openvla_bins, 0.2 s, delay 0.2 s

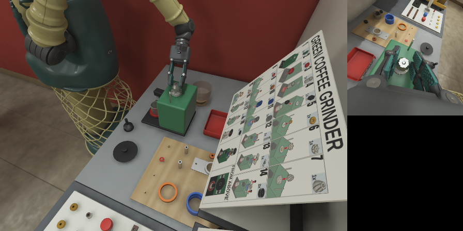R 10 -141 770, -15 99 3, -97 -16 17, 34. Camera 1491, -2 -66 -75

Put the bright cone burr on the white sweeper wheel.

128 129 131 128 128 128 53
